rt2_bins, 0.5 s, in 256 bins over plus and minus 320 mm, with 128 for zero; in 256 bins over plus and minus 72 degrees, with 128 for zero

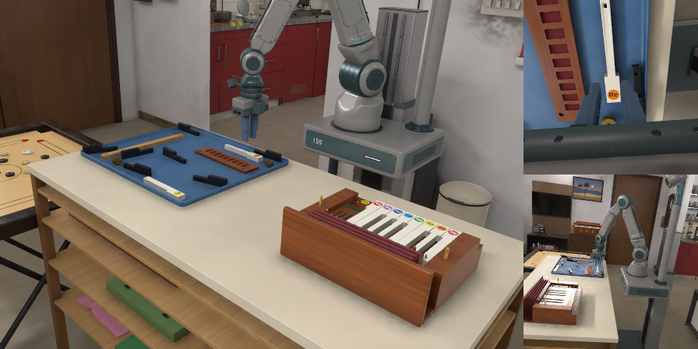R 355 -192 74, 1 -1 -100, -100 0 -1, 23. Base. Camera 1388 765 551, -69 -60 -39, -67 74 4

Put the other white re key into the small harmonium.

0 128 124 125 128 128 128 202 128 128 128
